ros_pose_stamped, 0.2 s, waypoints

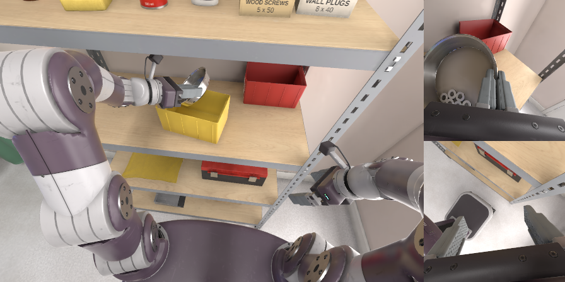R 266 -223 90, 27 29 -92, 73 -69 0, 94. L 483 120 215, 56 -75 -36, -76 -64 13, 6. Camera 14 10 610, 58 8 -81, 13 -99 0
right_pose: {position: {x: 0.2658, y: -0.2234, z: 0.0897}, orientation: {x: -0.899, y: -0.388, z: -0.188, w: 0.082}}
right_gripper: {position: 0.0940}
left_pose: {position: {x: 0.4835, y: 0.1198, z: 0.2148}, orientation: {x: 0.761, y: -0.315, z: 0.488, w: 0.288}}
left_gripper: {position: 0.0061}

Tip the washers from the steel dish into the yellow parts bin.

right_pose: {position: {x: 0.2661, y: -0.2228, z: 0.0898}, orientation: {x: -0.899, y: -0.388, z: -0.188, w: 0.082}}
left_pose: {position: {x: 0.4812, y: 0.1065, z: 0.2195}, orientation: {x: 0.757, y: -0.293, z: 0.489, w: 0.320}}
left_gripper: {position: 0.0000}
